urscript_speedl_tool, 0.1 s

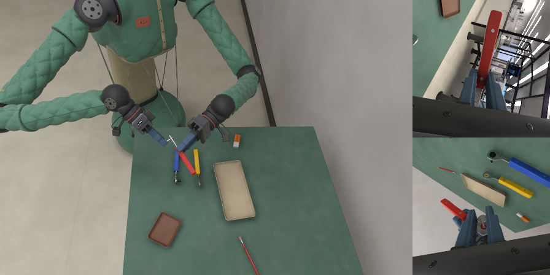R -78 835 553, 73 58 -38, -18 69 70, 16. L -15 823 517, -65 26 -71, -18 -96 -19, 15. Camera 1854, 7 82 57, 100 -8 0

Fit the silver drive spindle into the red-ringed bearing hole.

speedl(in_tool([-0.004, 0.001, 0.003, 0.00, 0.00, 0.00]), a=5) # right
rq_move(223) # right
speedl(in_tool([0.000, 0.000, -0.001, 0.00, 0.00, 0.00]), a=5) # left
rq_move(255) # left
